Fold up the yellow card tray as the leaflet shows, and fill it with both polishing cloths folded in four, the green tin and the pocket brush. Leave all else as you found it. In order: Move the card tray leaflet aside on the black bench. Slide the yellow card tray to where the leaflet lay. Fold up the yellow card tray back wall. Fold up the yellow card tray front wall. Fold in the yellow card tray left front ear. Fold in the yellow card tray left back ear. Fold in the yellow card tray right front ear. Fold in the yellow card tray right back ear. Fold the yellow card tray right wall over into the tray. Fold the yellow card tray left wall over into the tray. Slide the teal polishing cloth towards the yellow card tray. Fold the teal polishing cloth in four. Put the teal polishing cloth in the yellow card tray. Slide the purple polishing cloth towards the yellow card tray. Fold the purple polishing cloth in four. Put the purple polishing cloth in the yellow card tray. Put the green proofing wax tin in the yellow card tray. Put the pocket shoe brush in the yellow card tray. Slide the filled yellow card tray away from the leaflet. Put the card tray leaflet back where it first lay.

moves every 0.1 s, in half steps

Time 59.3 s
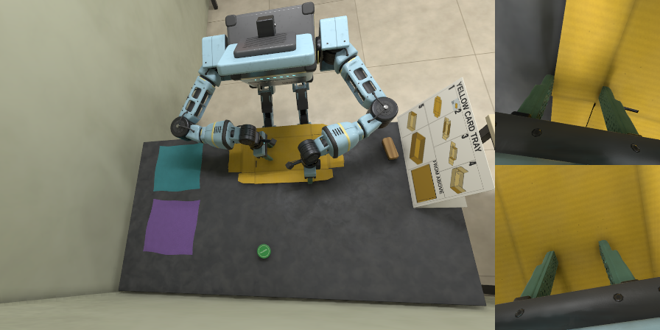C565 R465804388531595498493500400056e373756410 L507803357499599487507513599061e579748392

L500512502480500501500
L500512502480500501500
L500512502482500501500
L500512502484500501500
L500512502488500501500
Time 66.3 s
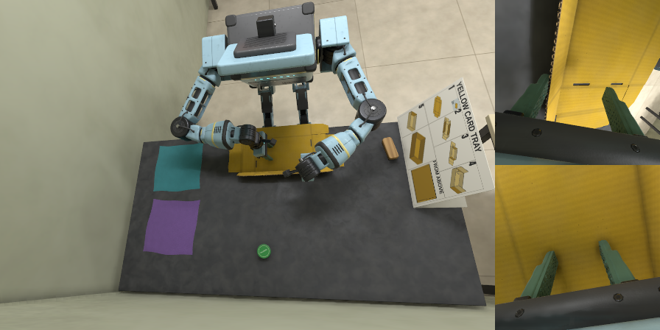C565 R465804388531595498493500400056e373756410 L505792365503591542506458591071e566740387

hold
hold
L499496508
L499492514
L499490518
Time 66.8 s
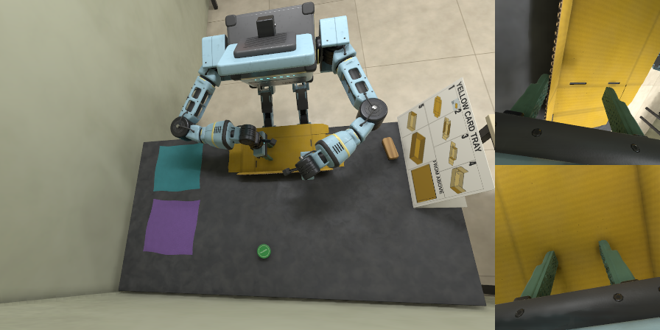C565 R465804388531595498493500400056e373756410 L505790367503591542506458591071e567740387

L499492522
L500492524
L500494526
L500498526
L500500526
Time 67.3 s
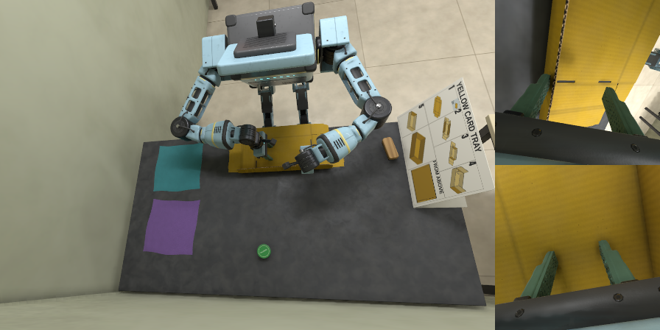C565 R465804388531595498493500400056e373756410 L505789372503591541506459591071e571739388

L500504524
L499506522
L499506518
L499508514
hold
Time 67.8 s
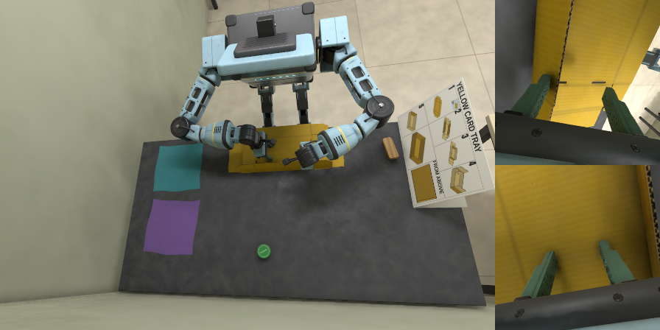C565 R465804388531595498493500400056e373756410 L506790377503591541506459591070e573740389

L500504504
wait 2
L500502496
L499500490
L499498482
L498498476
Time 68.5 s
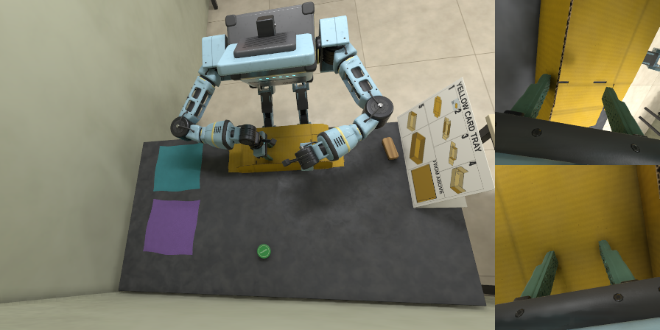C565 R465804388531595498493500400056e373756410 L506789376503591541506459591070e572740389

L498500472
L498502472
L498504476
L499506480
L499504486
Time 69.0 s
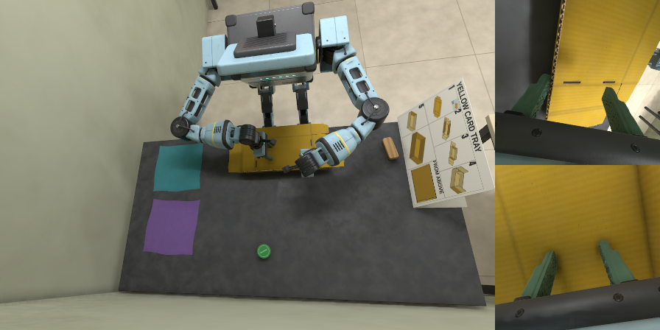C565 R465804388531595498493500400056e373756410 L505790369503591542506458590070e568740387

L500502494
hold
hold
R500520498500502500468 L500498504
L501496512
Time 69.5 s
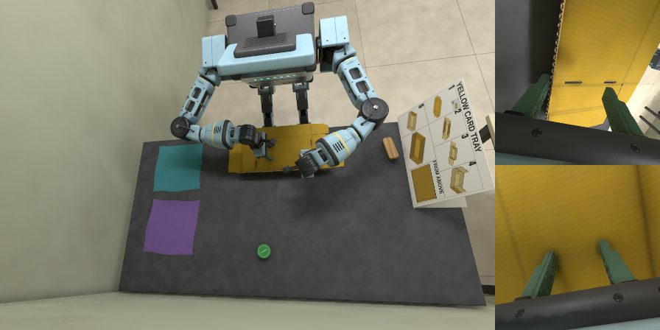C565 R465804388532595498493500400049e373756411 L505789369503591542506458591070e568740387

L501496520
L502498524
L500502526
L500506528
L502510528e512498503
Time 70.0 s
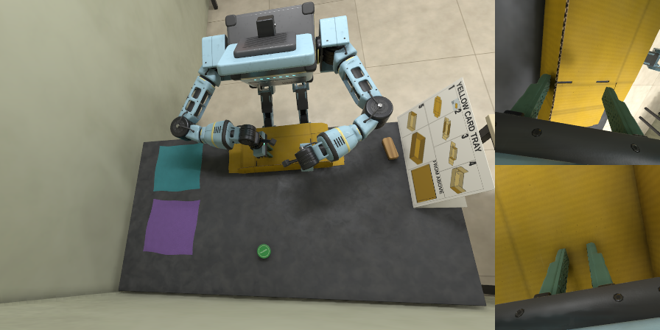C565 R465804388532595497493500400025e373756411 L506789376503591541506459591070e572740389

L502512526
L502514524
L501518522
L501520518
L501520516
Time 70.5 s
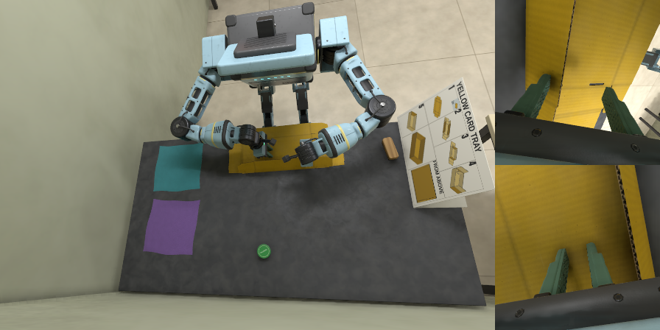C565 R465804388532595497493500400025e373757411 L506792381502591541506459591070e575740389

L503518512
L503516508
hold
hold
hold
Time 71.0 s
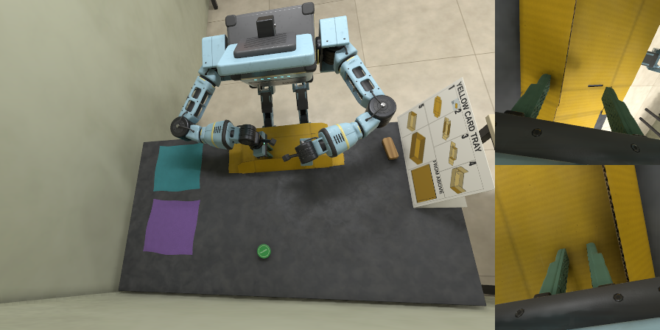C565 R465804388532595497493500400025e373757411 L506793382502591541506459591070e575741390

hold
hold
hold
hold
hold
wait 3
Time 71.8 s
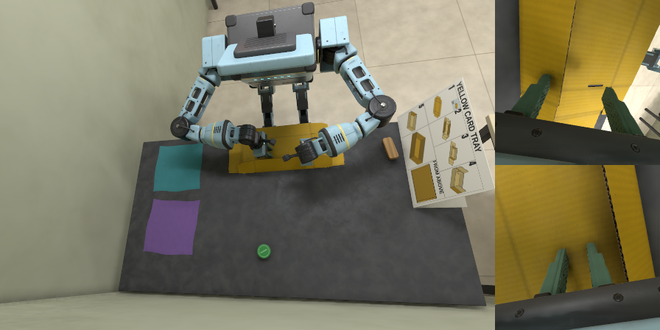C565 R465804388532595497493500400025e373757411 L506793382502591541506459591070e575741390

hold
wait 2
L502502494
L501496488
L501490480
L498488474
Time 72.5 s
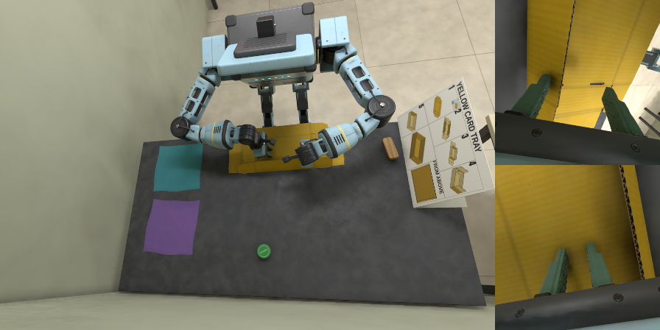C565 R465804388532595497493500400025e373757411 L506791379502591542506458591070e574740389

L498488470
L498490468
L498496466
L498500468
L498504472
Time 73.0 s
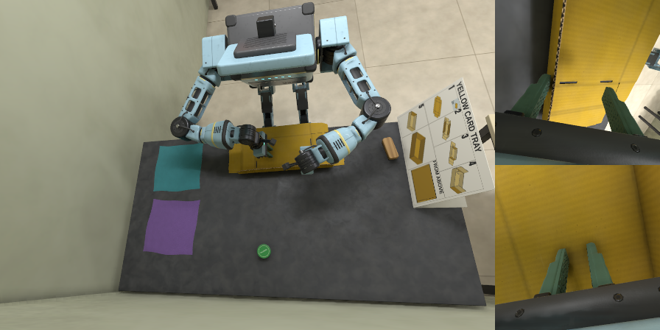C565 R465804388532595497493500400025e373757411 L505789371503591542506458590070e570739388

L501504478
L499504486
hold
hold
L502502498
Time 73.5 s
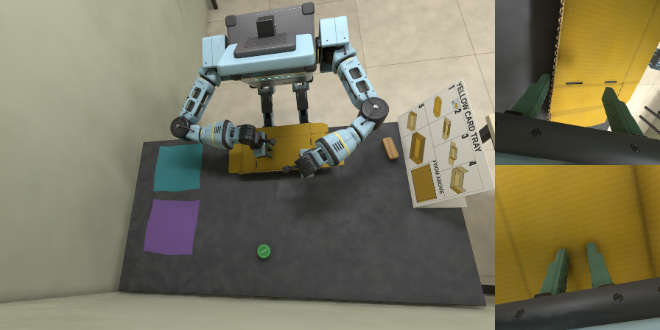C565 R465804388532595497493500400025e373757411 L505789369503591542506458590070e568739387

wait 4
L502502498
hold
L500502498
hold
L500494496
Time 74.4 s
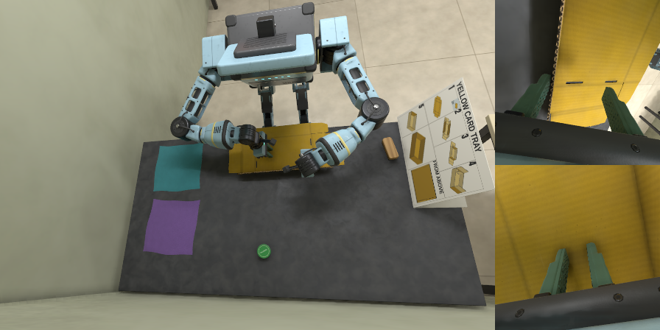C565 R465804388532595497493500400025e373757411 L505790369503591542506458590070e568739387

L500482494
L499464492498500500500e500470500
L503450492496500502500e508450503
L512454503488500505500e533454512
L522474523479498509500
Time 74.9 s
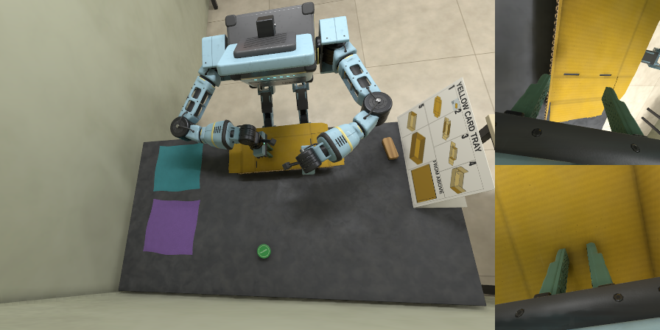C565 R465804388532595497493500400025e373756411 L506780368501593538507462592070e571731388

L529494536473498512500
L531500540471498512500
L531504540471498510500
L531502540471498512500
L527502536475498512500e563512542
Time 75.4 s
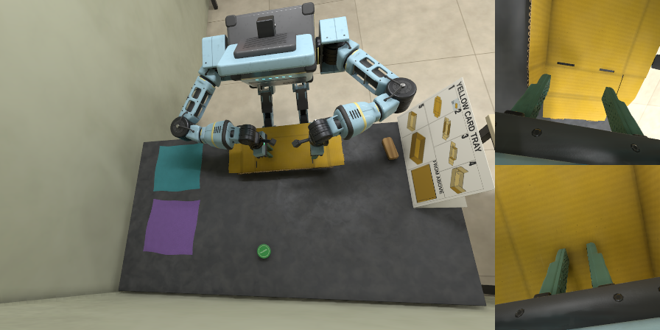C565 R465804388532595497493500400025e373757411 L514779380490599511508490599070e592730399

L522502527480498507500
L513502515488498505500
L504502506
L502502500500500500500
hold
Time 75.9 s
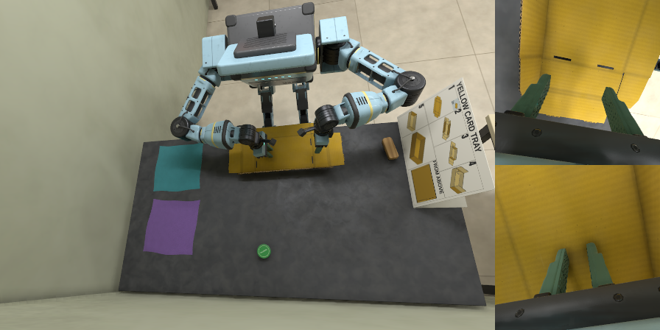C565 R465804388532595497493500400025e373757411 L518779384486599501507500600070e599731404

hold
R498520498
R498520494 B498500500
R497520488 B495500500
R497520482 B492500501
R495520478 B490501501
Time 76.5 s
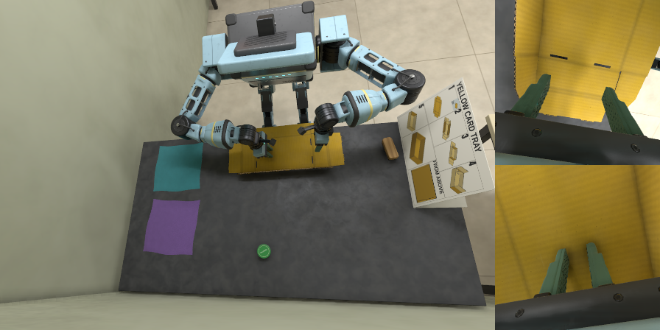C565 R465804388532595498493500400025e373756412 L518779386486599501507500600070e600731406

R494520474 B488501501
R494520472500502502500 B487501501
R494520470 B486500501
R494520468 B485500501
R494520466 B485500502
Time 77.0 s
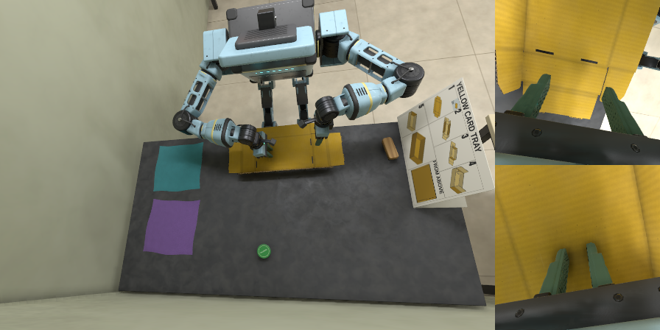C565 R465804388532595498493500400025e375756418 L519779394486599501506500600070e601731413

R494520468 B485501502
R494520468500502502500 B485501501
R494520470 B487500501
R496520474 B488500501
R495520478 B490500501
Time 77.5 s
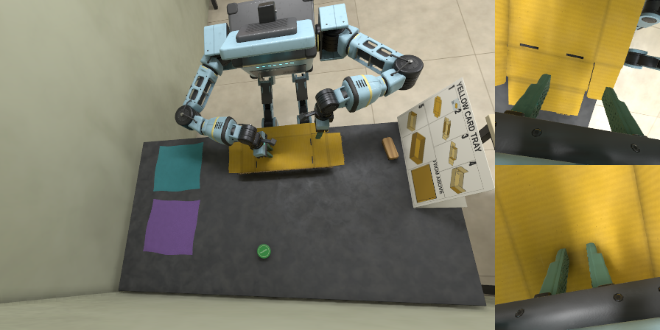C565 R465804388532595498493500400025e378756424 L520779401486599501506500600070e602731421

R497520482 B492500501
R497522488 B495500500
R498522492 B497501500
hold
hold
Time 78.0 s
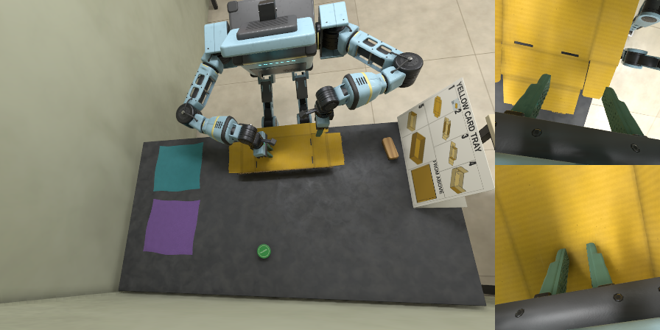C565 R465804388531595497493500400025e379756426 L521779403486599501506500600070e602731424

hold
hold
R500504498500500500500 L496508504498500498500
L491518513496500496500
R500506498 L485528521494500494500
L482534529494500492500
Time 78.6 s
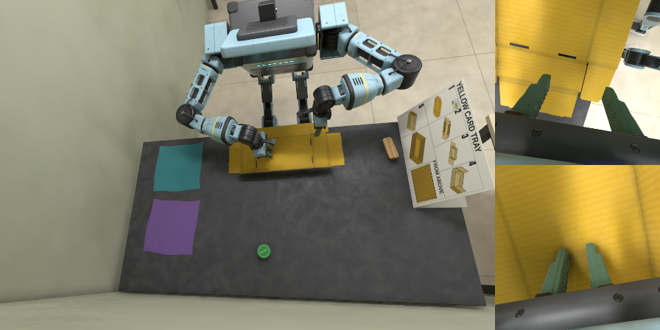C565 R465804388531595498493500400024e379756426 L519783406488599498506503600070e601732423

L480536531492500492500
L480536531492500492500
L480536531492500492500
L480538531492500492500
L479540527490500493500
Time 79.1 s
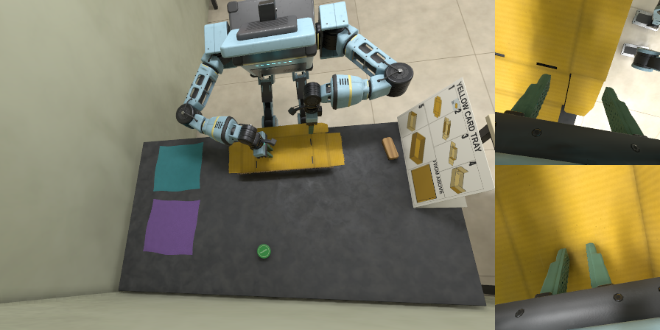C565 R465804388531595498493500400024e379756426 L514792414495599490506510599070e593736417

L483542521486498493500
L487546511478498495500e467516480
L492550498472500498500
L496540492474500499500
L498528494482500501500
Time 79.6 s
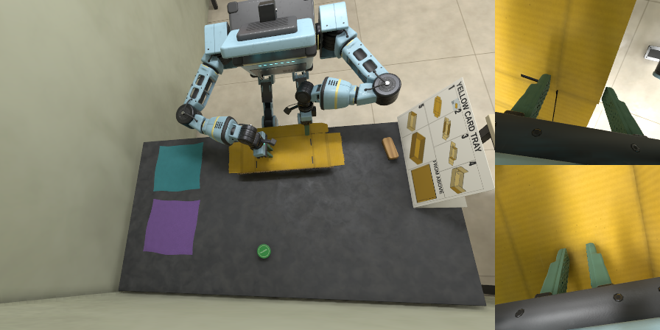C565 R465804388532595498493500400024e379756426 L511804417499595470506530595070e585741413

L498514498490500501500
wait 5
L500500500
hold
hold
L500500494
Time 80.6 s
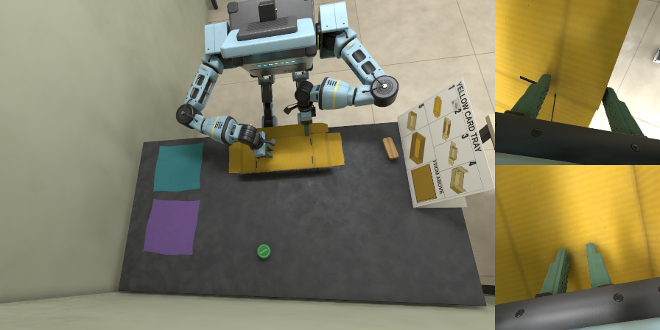C565 R465804388532595498493500400024e379756426 L510806416498594466505534594070e584743412

L499500488
L499498488
L500496492
L498492496
L498490498
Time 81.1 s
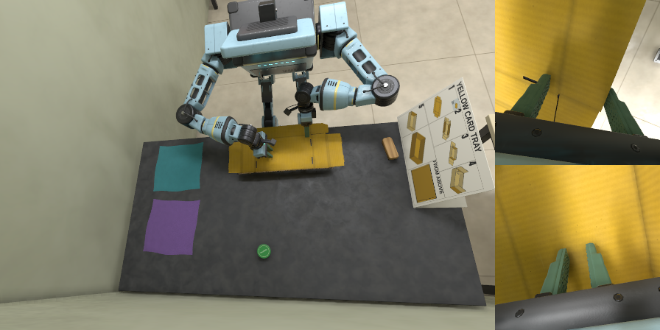C565 R465804388531595497493499400024e379756426 L510805415499594466506534594070e585742413

L498486496
L500484496
L498482496
L498482494500500502500
L498480492
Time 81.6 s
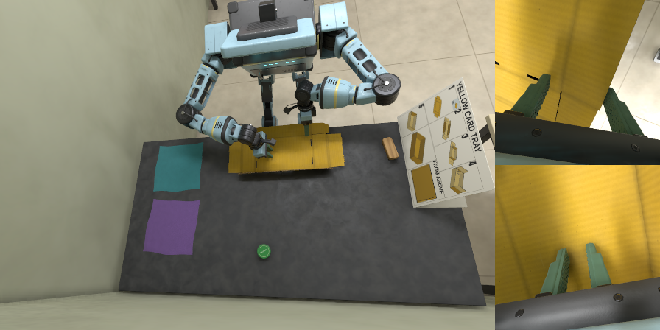C565 R465803388532595497493499400024e379756426 L510801414498594466506534594070e585740413

L497478490
L497476486
L497476484
L497476482
L497476480
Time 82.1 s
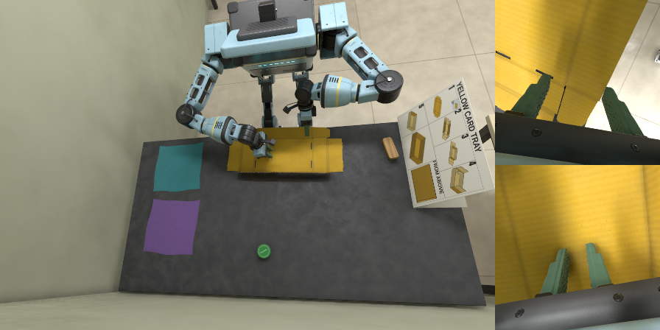C565 R465804388531595497493499400024e379756426 L510795411498594466506534594070e586737413

L499482482
L499486482
L499492488
hold
hold
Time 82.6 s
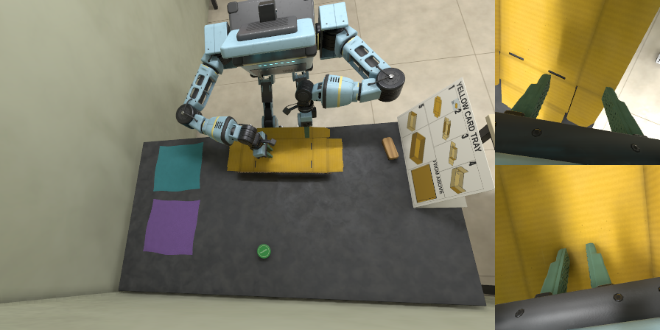C565 R465804388531595497493500400024e379756426 L510792408498594466505534594070e587735413

R502506500500500500536 L496502504502500500500e496494498
R502506500500500500540 L493504510504500500500e490494495
R502506502502500500540 L487508517506500500500
R500506504502500500540 L481510523508500500500
R500508502500500500538 L479508525510500499500
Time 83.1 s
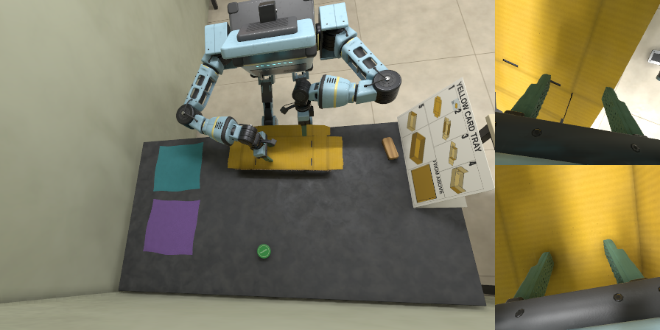C565 R465804388532595497493500400075e379756426 L507794412498596471505529595070e583735412

R498510500 L479510525510500499500
R500512502 L479510523510500499500
R498514502 L481510523510500499500
R498514504500498502500 L481510523510500499500
R498514508500496502500 L481510523510500499500
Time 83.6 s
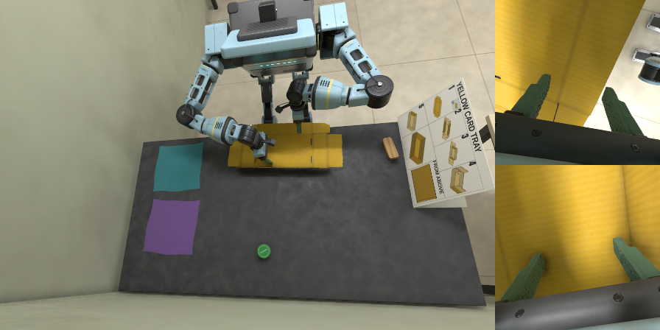C565 R465804388532595498493500400091e379756426 L502796418499598480506520598070e577737409

R501514512500492502500 L483506519
R501514514500490500500 L489504515504500500500
R499514514500490500500 L494502506
R499514512500492502500 L498502500
R498518508
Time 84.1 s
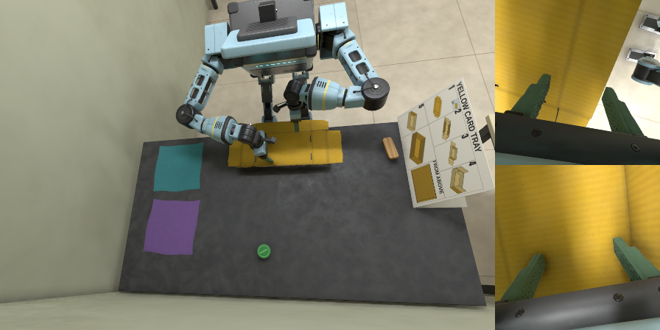C565 R465804390532595500499500400091e379756426 L499797421499598482506518598070e573738408

R500520506
R500522504
R498526504
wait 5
L498500496
hold
hold
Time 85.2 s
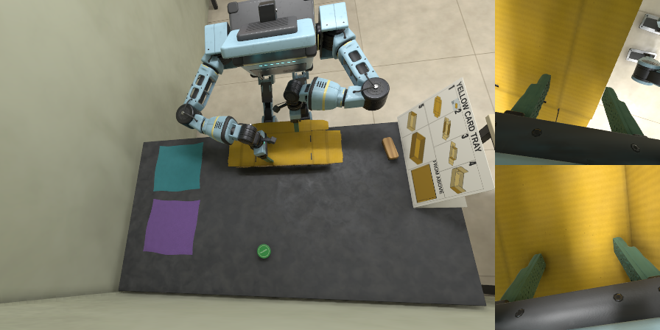C565 R465804390532595500499500400091e379756426 L499797421499598482506518598070e573738408

hold
L500504502502502500500
L498508506
L499514510500502500500
L499518510498502500500
L498520506494502500500
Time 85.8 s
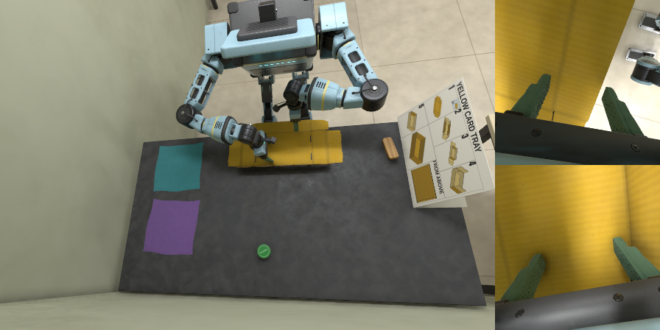C565 R465804390532595500499500400091e379756426 L499800423499598482507518598070e573740408

L498522500488502501500
L498522494484502501500
L497520490482500501500
L497516490484500501500
L498512492488500501500
